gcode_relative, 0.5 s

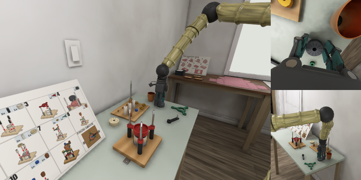R 593 -572 30, 0 0 -100, -47 -88 0, 55. Base. Camera 769 244 423, 0 -94 -35, -100 -1 3

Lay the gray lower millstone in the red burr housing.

G91 G1 X1.9 Y5.3 Z18.2 A0.0 B0.0 C0.0 S48.6
